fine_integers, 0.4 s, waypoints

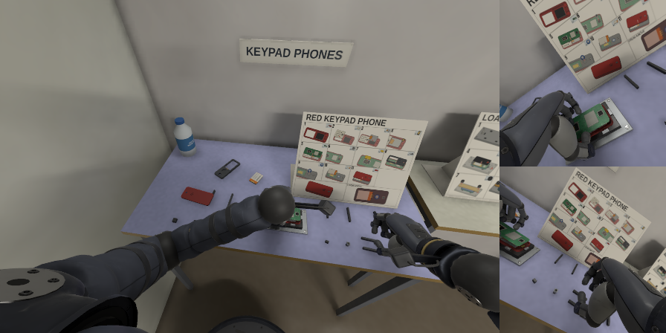R 427 -221 71, 15 16 -98, 98 13 17, 5, tips 17 32 107, 18 62 108, 6 43 74, -10 40 66, -21 39 60. L 455 15 38, 2 -10 -100, -99 -14 0, 23, tips 17 -20 107, 17 -72 108, 6 -45 63, -10 -43 56, -22 -42 51. Base. Head 17 45. Camera 128 23 553, 67 20 -71, 28 -96 0
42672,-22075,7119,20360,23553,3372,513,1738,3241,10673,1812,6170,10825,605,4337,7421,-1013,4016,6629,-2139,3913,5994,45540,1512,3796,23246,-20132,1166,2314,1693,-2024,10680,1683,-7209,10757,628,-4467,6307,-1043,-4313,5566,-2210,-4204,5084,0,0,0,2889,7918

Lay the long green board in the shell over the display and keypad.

42661,-22141,7129,20406,23600,3237,525,1745,3224,10588,1762,6225,10814,669,4362,7388,-1016,4017,6671,-2063,3894,5966,45540,1512,2996,22940,-20048,1511,776,1664,-2498,10531,1767,-6606,10555,630,-4472,6303,-1065,-4346,5545,-2172,-4199,5082,-1,0,0,2888,7918
